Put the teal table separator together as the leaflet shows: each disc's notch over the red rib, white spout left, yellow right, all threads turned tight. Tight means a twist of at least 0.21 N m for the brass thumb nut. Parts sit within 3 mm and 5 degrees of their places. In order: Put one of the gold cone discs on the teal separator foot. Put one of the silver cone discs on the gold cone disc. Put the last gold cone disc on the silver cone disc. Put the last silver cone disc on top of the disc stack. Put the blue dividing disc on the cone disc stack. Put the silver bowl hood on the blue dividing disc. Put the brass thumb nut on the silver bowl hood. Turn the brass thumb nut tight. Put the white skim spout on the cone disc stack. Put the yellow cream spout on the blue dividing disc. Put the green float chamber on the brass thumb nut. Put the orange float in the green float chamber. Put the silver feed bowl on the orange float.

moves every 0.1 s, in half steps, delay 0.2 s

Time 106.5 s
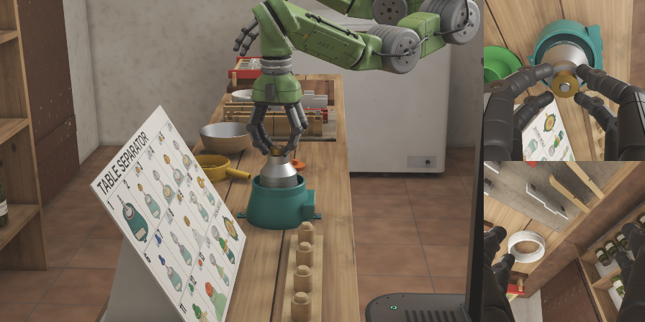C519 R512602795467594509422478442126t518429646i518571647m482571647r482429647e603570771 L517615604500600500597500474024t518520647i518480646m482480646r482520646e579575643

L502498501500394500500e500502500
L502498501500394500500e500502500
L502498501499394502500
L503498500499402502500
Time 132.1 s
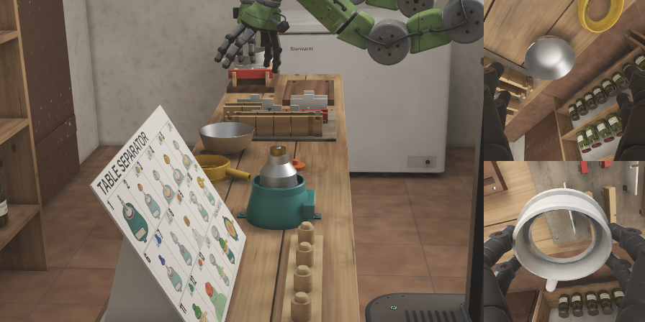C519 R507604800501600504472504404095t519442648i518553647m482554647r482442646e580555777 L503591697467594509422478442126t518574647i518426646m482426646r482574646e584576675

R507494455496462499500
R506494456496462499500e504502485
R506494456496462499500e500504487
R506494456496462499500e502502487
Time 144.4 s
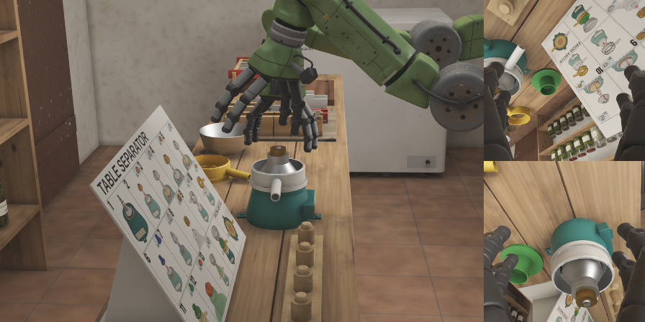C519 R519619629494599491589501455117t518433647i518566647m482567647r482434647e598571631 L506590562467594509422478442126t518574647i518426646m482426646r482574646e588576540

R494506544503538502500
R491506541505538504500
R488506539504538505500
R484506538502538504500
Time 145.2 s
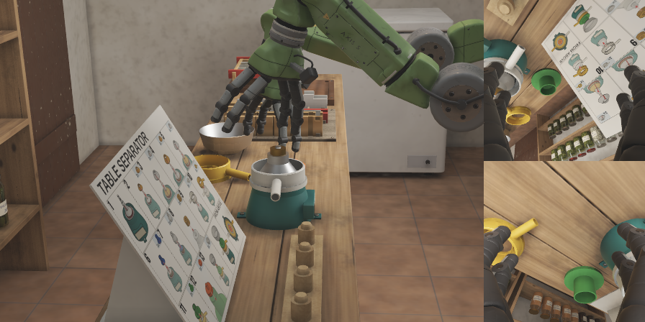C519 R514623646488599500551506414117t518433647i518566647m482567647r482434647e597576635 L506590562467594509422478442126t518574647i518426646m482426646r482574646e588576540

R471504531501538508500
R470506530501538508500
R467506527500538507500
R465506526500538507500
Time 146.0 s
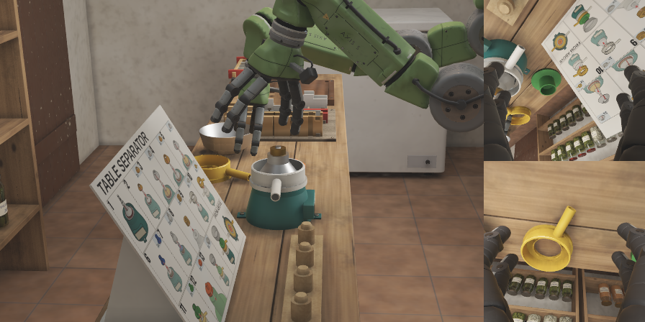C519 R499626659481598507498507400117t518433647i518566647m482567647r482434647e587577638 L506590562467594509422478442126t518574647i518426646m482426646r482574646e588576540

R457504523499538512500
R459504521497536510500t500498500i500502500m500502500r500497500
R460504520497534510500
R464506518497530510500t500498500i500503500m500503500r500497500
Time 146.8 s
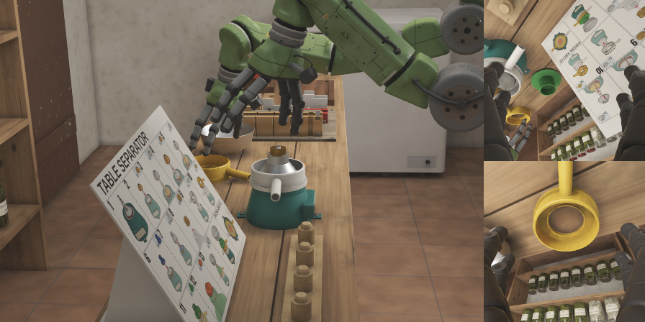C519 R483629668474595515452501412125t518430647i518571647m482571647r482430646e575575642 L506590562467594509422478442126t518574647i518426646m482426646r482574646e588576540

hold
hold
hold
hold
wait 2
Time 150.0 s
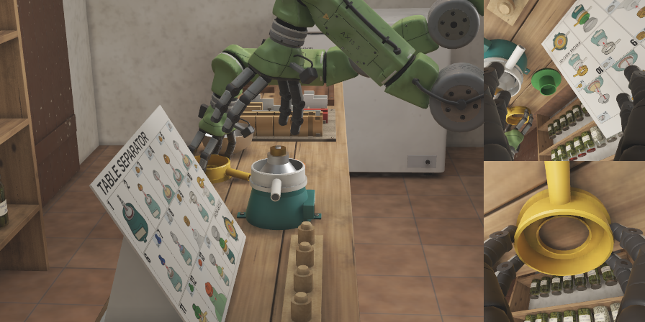C519 R478645670473595515450500413096t519443648i518555648m482556647r482444647e570576643 L506590562467594509422478442126t518574647i518426646m482426646r482574646e588576540

hold
R503496500
R503478500500498500500
R505456496500496500500
R517446485500486497500
R531452473500474493500
R537460468502466491500
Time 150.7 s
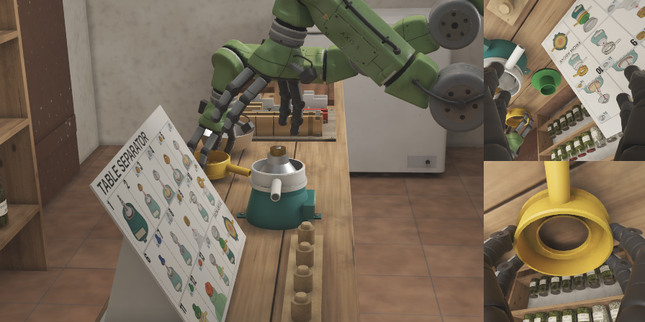C519 R478641670473595515451500413096t519443648i518555648m482556647r482444647e571575643 L506590562467594509422478442126t518574647i518426646m482426646r482574646e588576540

R538466466502464491500
R538468463499464492500
R538468463499464492500
R538470466500464493500
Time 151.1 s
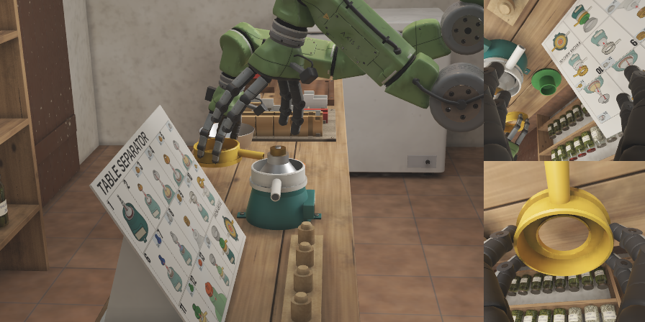C519 R485632664475596510471503404096t519443648i518555648m482556647r482444647e576576641 L506590562467594509422478442126t518574647i518426646m482426646r482574646e588576540

R539470465500464493500
R538470463499462492500e519484492 Le497502500
R538470463498462493500
R535470464496464495500
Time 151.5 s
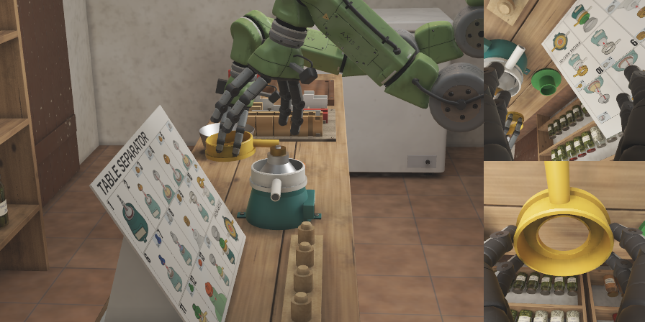C519 R493626656478597504497503400096t519443648i518555648m482556647r482444647e582577639 L506590562467594509422478442126t518574647i518426646m482426646r482574646e588576540

R533472463498464496500
R530470460498464496500
R530470460498464496500
R527468461498464496500
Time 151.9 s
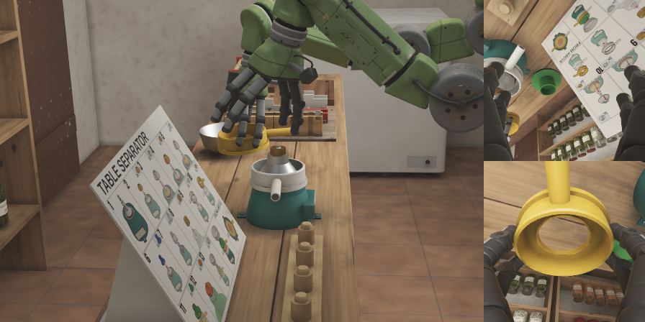C519 R500620649481598497524502403096t519443648i518555648m482556647r482444647e586574637 L506590562467594509422478442126t518574647i518426646m482426646r482574646e588576540

R524470458497464498500
R523470457497464498500
R524470455497464498500
R522468454496464499500
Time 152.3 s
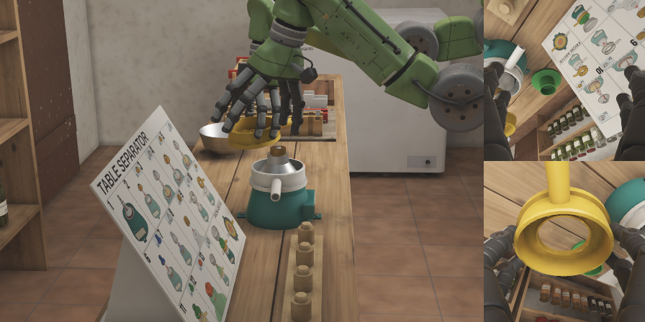C519 R506614640484598491548500412096t519443648i518555648m482556647r482444647e590572635 L506590562467594509422478442126t518574647i518426646m482426646r482574646e588576540

R521470456494464501500
R518470456494464501500
R516470452494464501500
R515470451496464502500
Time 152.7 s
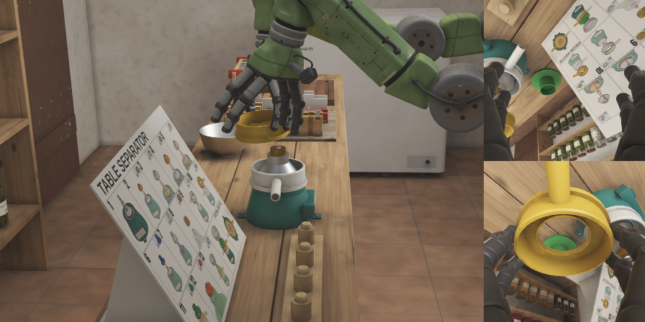C519 R510608631488598485570498428096t519443648i518555648m482556647r482444647e592568633 L506590562467594509422478442126t518574647i518426646m482426646r482574646e588576540

R514470452496464502500
R514470452495464504500e493494490
R514470452494464505500e492498491
R515474451492464504500e493498490
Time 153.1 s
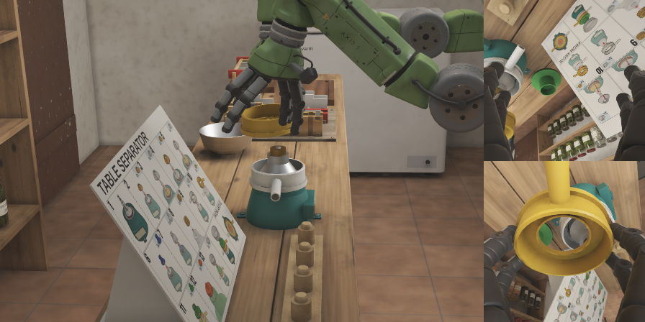C519 R513602621491597479586497449096t519443648i518555648m482556647r482444647e592565631 L506590562467594509422478442126t518574647i518426646m482426646r482574646e588576540

R514478452494464505500
R514500455494468505500
R512520461494472505500
R509534474496482502500
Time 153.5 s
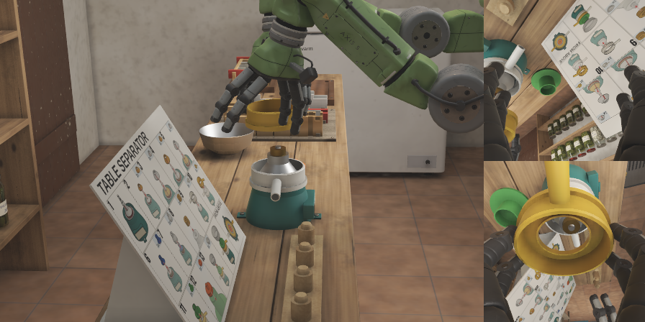C519 R516597610494596473596498474096t519443648i518555648m482556647r482444647e592564629 L506590562467594509422478442126t518574647i518426646m482426646r482574646e587577540

R504536491
R501522498
R503506500499500502500
hold
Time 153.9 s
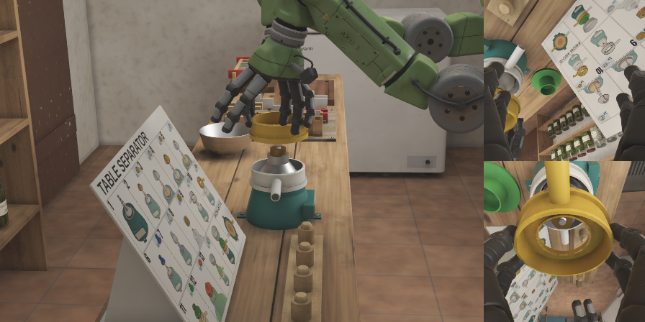C519 R517603605497595470599500487096t519443648i518555648m482556647r482444647e593568628 L506590562467594509422478442126t518574647i518426646m482426646r482574646e587577540

hold
R500514503
R498532503
R499548502
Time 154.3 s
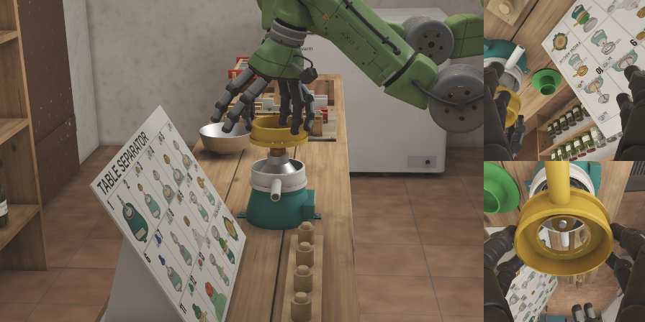C519 R517604605496595469599500487096t519443648i518555648m482556647r482444647e593568628 L506590562467594509422478442126t518574647i518426646m482426646r482574646e587577540

R502554501
R503546500
R503530500
R503520500
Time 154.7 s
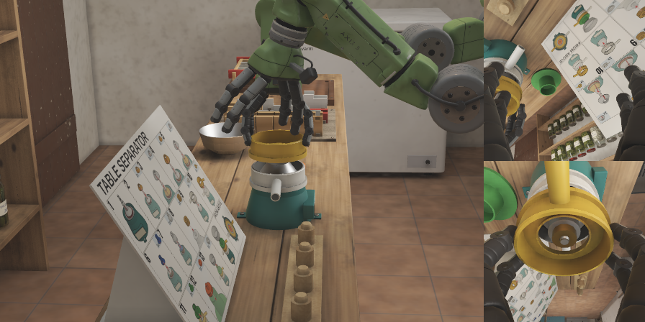C519 R517613605496595469599500487096t519443648i518555648m482556647r482444647e594573628 L506590562467594509422478442126t518574647i518426646m482426646r482574646e587577540

R503516500
R503508500
hold
hold
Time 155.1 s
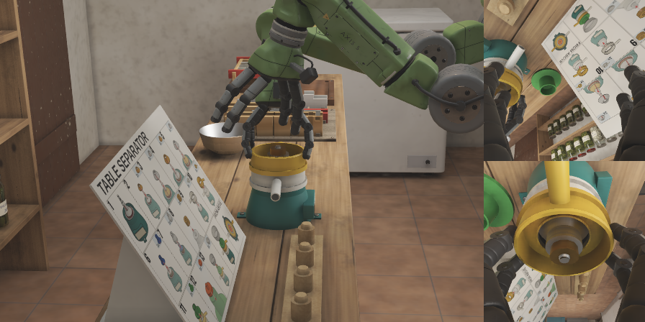C519 R517618605496595469599500487096t519443648i518555648m482556647r482444647e595576628 L506590562467594509422478442126t518574647i518426646m482426646r482574646e587577540

Rt500506501i500486501m500485501r500519501
Rt500502501i500495501m500495501r500507501
Rt500499500i500501500m500501500r500499500
Rt500499500i500501500m500501500r500499500
R503500500t500498500i500502500m500502500r500498500
Rt500498500i500502500m500502500r500498500
Rt500495500i500506500m500506500r500494500
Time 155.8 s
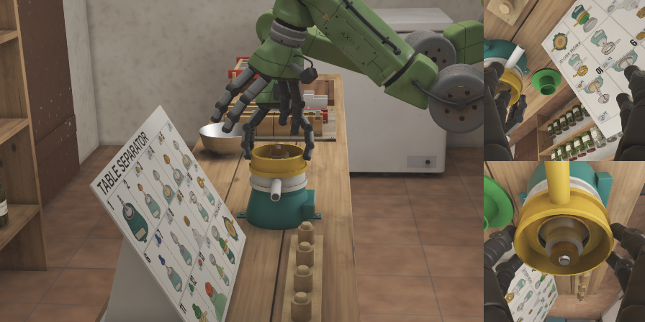C519 R517619605496595469599500487100t519441648i518557648m482557647r482441647e595576628 L506590562467594509422478442126t518574647i518426646m482426646r482574646e587577540

Rt500494499i500507500m500507500r500493500
Ri500507499
Rm500504499
Rt500499499
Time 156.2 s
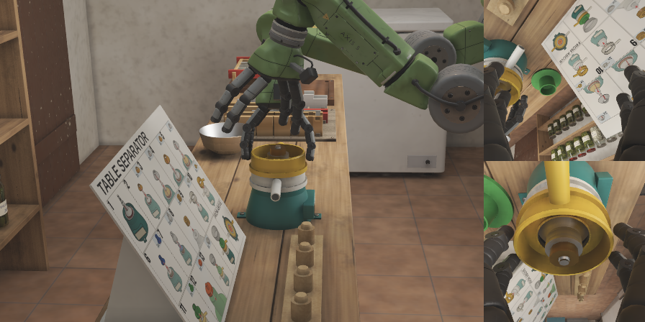C519 R517619605496595469599500487112t519435648i518563648m482564647r482435647e595576628 L506590562467594509422478442126t518574647i518426646m482426646r482574646e587577540

hold
hold
hold
R502476501
R500450500501502498500
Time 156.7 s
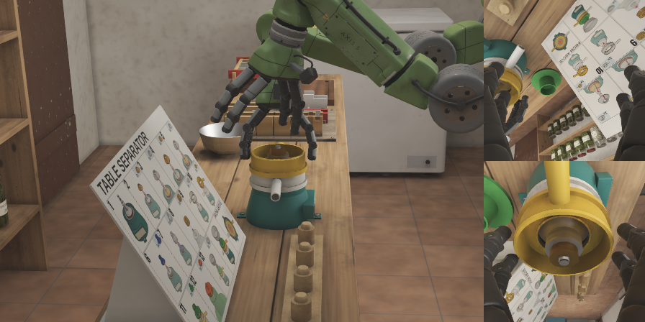C519 R517619605496595469599500487116t519434647i518566647m482566647r482434647e595576628 L506590562467594509422478442126t518574647i518426646m482426646r482574646e587577540

R493426502501508498500
R484420501502516497500t500503500i500498500m500497500r500503500
R473438502505526496500t500504501i500496501m500495501r500505501
R465466503506532495500t500508501i500489502m500489502r500511502
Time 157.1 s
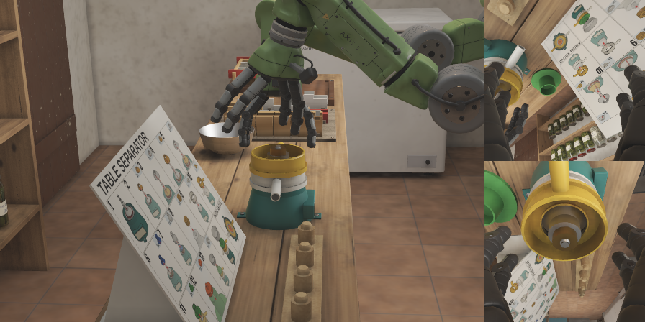C519 R516610605496595470599499485116t519434647i518566647m482567646r482434647e593572628 L506590562467594509422478442126t518574647i518426646m482426646r482574646e587577540

R462490504505534494500t500503500i500496500m500497500r500503500
R461502505506536495500t500501500i500497500m500496500r500504500
R464512505506536495500t500497499i500503499m500502499r500498499
R464514505505536496500t500502499i500498499m500497499r500503499
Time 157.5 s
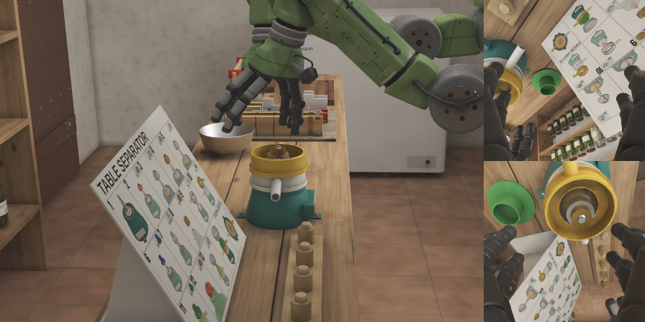C519 R509602606494597475593497464102t519440647i518558648m482559648r482442648e586567627 L506590562467594509422478442126t518574647i518426646m482426646r482574646e587577540

R464516505504536498500t500504499
R464518505506538499500t500506500i500497500m500496500r500504500
R464518505506538499500t500505500i500496500m500496500r500503500
R462518504504536501500i500495500m500495500r500505500
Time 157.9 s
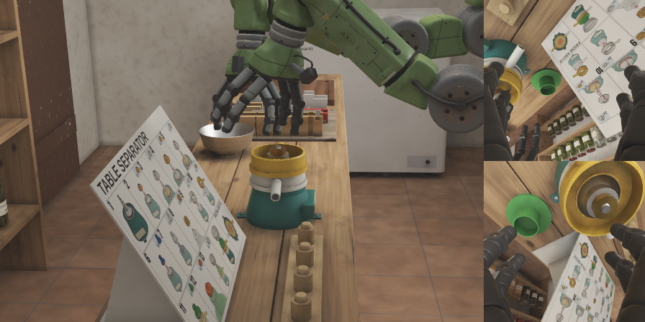C519 R501605607491598481580495441100t519441646i518558647m482557647r482443647e579568626 L506590562467594509422478442126t518574647i518426646m482426646r482574646e587577540

R462518504504536501500t500502500
R464520505504536501500t500502500i500496500m500495500r500505500
R462524507503538500500t500503500i500495500m500496500r500504500
R461532505502538501500t500503500m500495500r500505500
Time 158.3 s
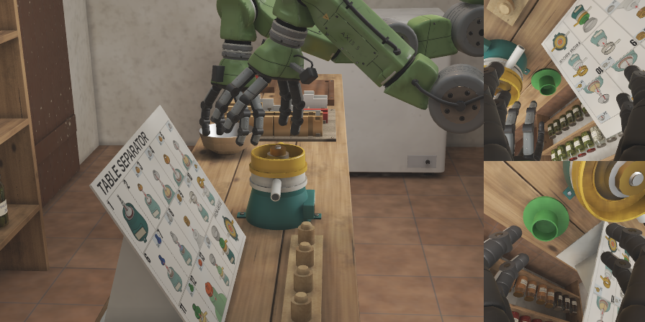C519 R492609608488598487562497421091t519446646i518553647m482552647r482448647e574569624 L506590562467594509422478442126t518574647i518426646m482426646r482574646e587577540

R460546503503534502500t500504500i500495500m500496500r500504500
R464558501502528504500t500504500i500495500m500495500r500505500
R476554499500518503500t500504500i500495500m500496500r500504500
R488540499500508503500t500504500
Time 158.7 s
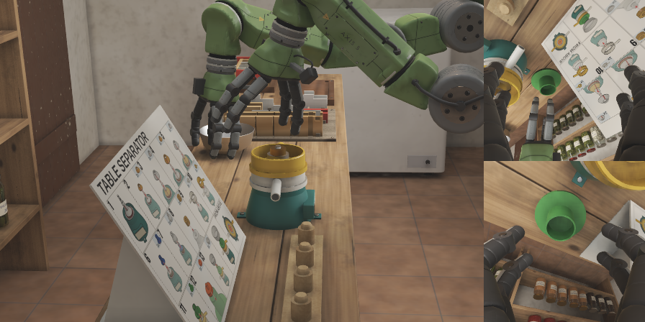C519 R483617609486599493539499408083t519450646i518548647m482547646r482453647e568569623 L506590562467594509422478442126t518574647i518426646m482426646r482574646e587577540

R497520500t500503500
R503506500t500503500
Ri500495500m500495500r500505500
Rt500507500i500488499m500489499r500511499
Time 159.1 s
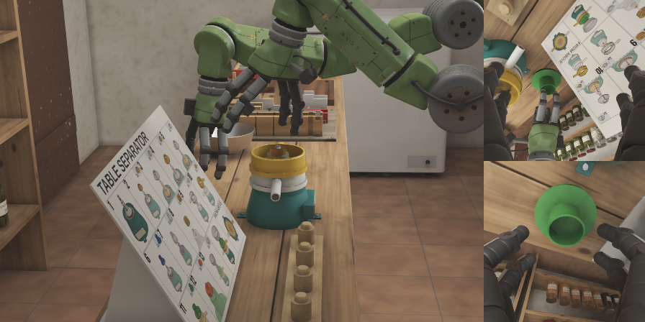C519 R479626609484599495531500405073t519454646i518544647m482543646r482457647e566570622 L506590562467594509422478442126t518574647i518426646m482426646r482574646e588577540

R503502500t500501500i500501500m500501500r500499500
R501516498i500504500m500504500r500496500
R498532496
R494546495
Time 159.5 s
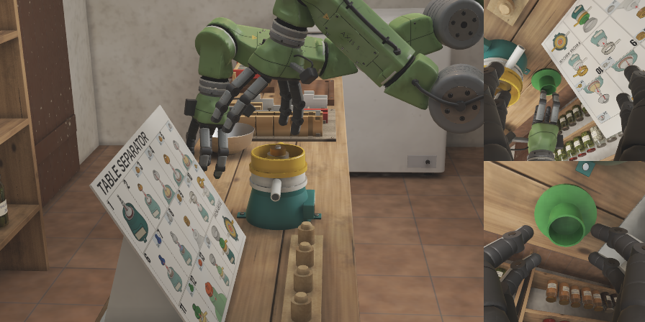C519 R479626609484599495531500405061t519459646i518537646m482537646r482463646e566571622 L506590562467594509422478442126t518574647i518426646m482426646r482574646e587577540

R492554494
R495552496
R496538499
R498526499
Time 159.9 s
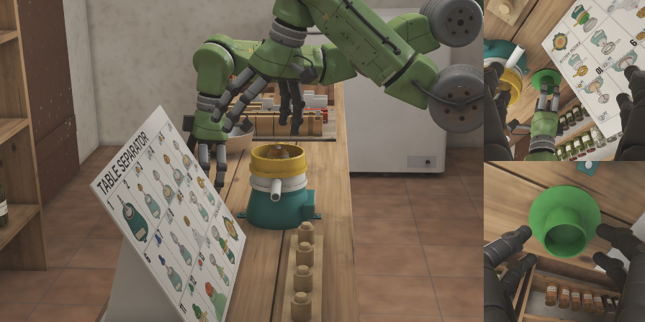C519 R478635608484599495531500405070t519457646i518543647m482543646r482457646e565572621 L506590562467594509422478442126t518574647i518426646m482426646r482574646e587577540

R500518500
hold
R502502501
hold
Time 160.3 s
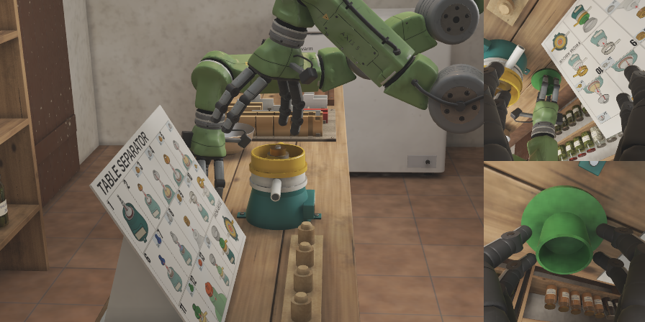C519 R477642607484599495531500405070t519457646i518543647m482543646r482457646e563572621 L506590562467594509422478442126t518574647i518426646m482426646r482574646e588577540

Rt500503500i500497500m500497500r500503500
Rt500509500i500492500m500491500r500509500
Rt500512500i500488500m500488500r500512500
Rt500512500i500488500m500488500r500512500
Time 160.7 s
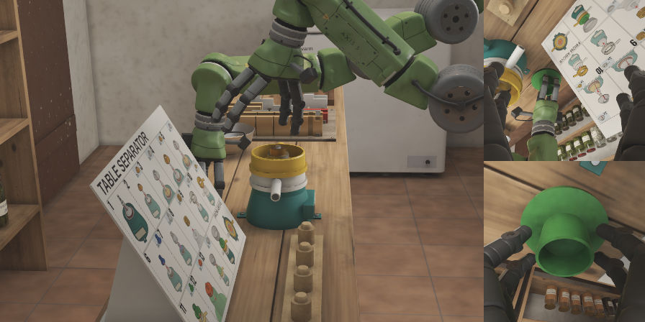C519 R477642607484599495531500405069t519458646i518543647m482542646r482458646e563572621 L506590562467594509422478442126t518574647i518426646m482426646r482574646e587577540

Rt500504500i500496500m500497500r500503500
Rt500503499i500494499m500494499r500506499
Rt500508498i500488497m500487497r500512497
Rt500511497i500483496m500482496r500517496
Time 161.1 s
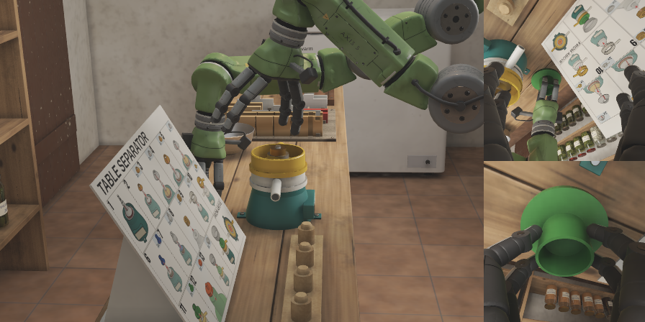C519 R477642607484599495531500405048t519469647i518532647m482533647r482468647e563572621 L506590562467594509422478442126t518574647i518426646m482426646r482574646e587577540

Ri500485496m500484496
hold
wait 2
R503474500
R503446500
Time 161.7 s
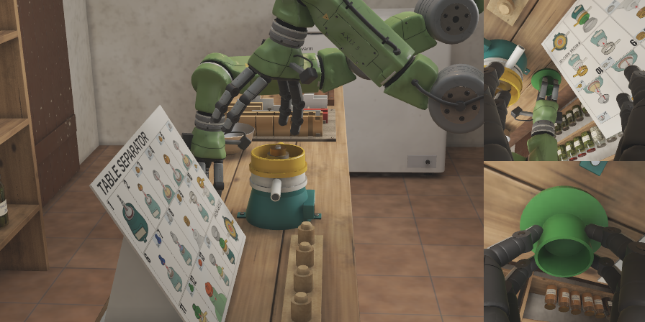C519 R477642607484599495531500405044t519470646i518530646m482530646r482469646e563572621 L506590562467594509422478442126t518574647i518426646m482426646r482574646e587577540

R504418501
R508400503
R514388505
R521388509
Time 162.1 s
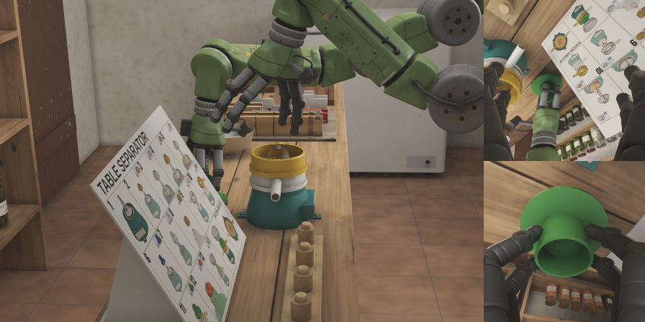C519 R477633607484598495531500405044t519470646i518530646m482530646r482469646e564571621 L506590562467594509422478442126t518574647i518426646m482426646r482574646e587577540

R536394515
R553406523
R578434527
R597458524
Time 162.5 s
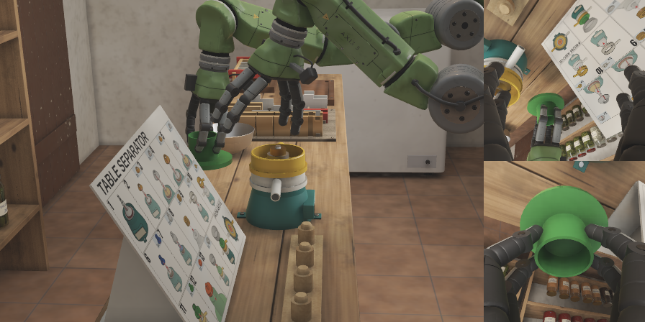C519 R481611609483598495531500405044t519470646i518530646m482530646r482469646e567567622 L506590562467594509422478442126t518574647i518426646m482426646r482574646e587577540

R608472504
R606476480
R599482460
R585490451
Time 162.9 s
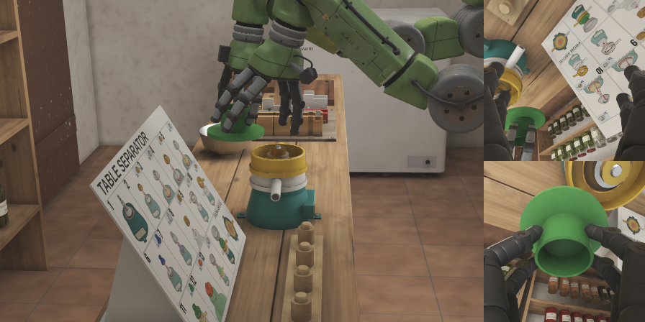C519 R499600613482598494531500405044t519470646i518530646m482530646r482469646e580570625 L506590562467594509422478442126t518574647i518426646m482426646r482574646e587577540

R556510462e546498492 Le497502500
R527526481e525504497
R512522494e507508500 Le503496500
hold
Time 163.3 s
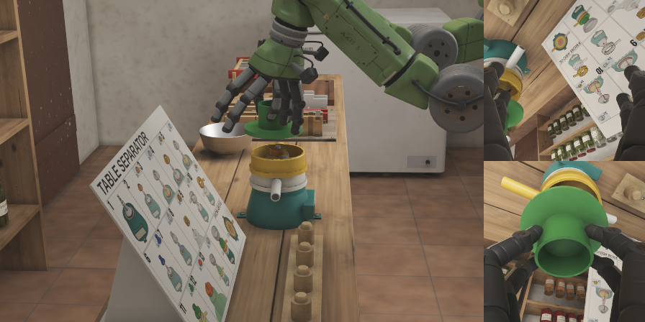C519 R516598605483598495531500405044t519470646i518530646m482530646r482469646e594572623 L507590562467594509422478442126t518574647i518426646m482426646r482574646e587577540

hold
hold
R501512498
R501526498
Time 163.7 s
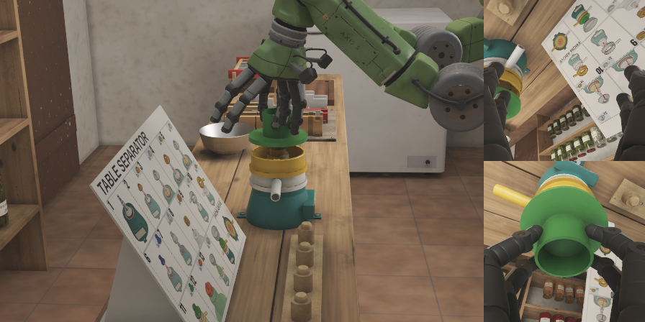C519 R517601605484599495531500405044t519470646i518530646m482530646r482469646e595573623 L506591562467594509422478442126t518574647i518426646m482426646r482574646e588576540

R501528498
R501524498
R503520500
R503516500
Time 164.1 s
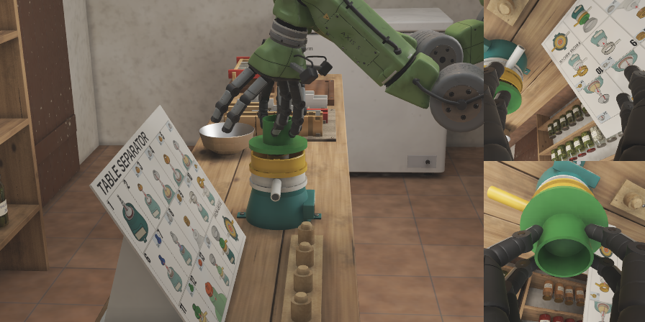C519 R517605604484599495531500405044t519470646i518530646m482530646r482469646e596576623 L506590562467594509422478442126t518574647i518426646m482426646r482574646e588576540

R502508501
hold
hold
R503498500
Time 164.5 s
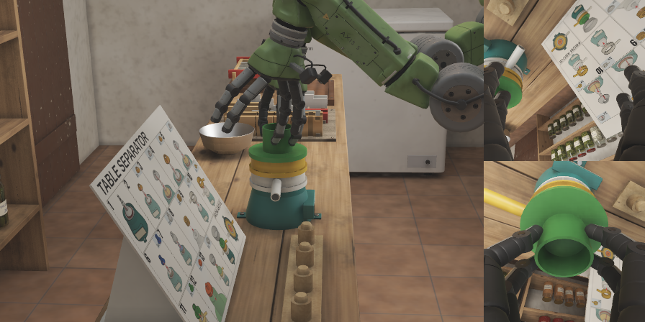C519 R517609604484599495531500405044t519470646i518530646m482530646r482469646e596578623 L506590562467594509422478442126t518574647i518426646m482426646r482574646e588576540

Rt500507499i500490498m500489498r500512497
Rt500502499i500497499m500496499r500504499
Rt500499500i500501500m500501500r500499500
Rt500499500i500501500m500501500r500499500
Rt500498500i500502500m500502500r500498500
Rt500498500i500502500m500502500r500498500
Rt500494500i500506500m500506500r500494500
Rt500492500i500508500m500508500r500493500
